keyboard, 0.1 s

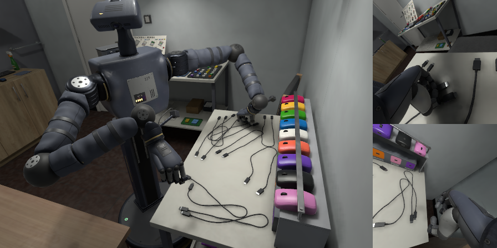R -79 511 522, 0 100 0, 63 0 -78, 12, tips 17 27 106, 18 66 108, 6 43 74, -10 40 66, -21 39 59. L 282 678 1082, 5 100 6, 46 3 -89, 0, tips 18 -35 105, 20 -49 106, 6 -43 72, -10 -40 64, -21 -39 57. Base. Camera 672, -4 51 86, 100 8 0

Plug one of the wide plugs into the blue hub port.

R> x1 L> thumb 0 -1 0 middle 0 0 -1 ring 0 0 -1
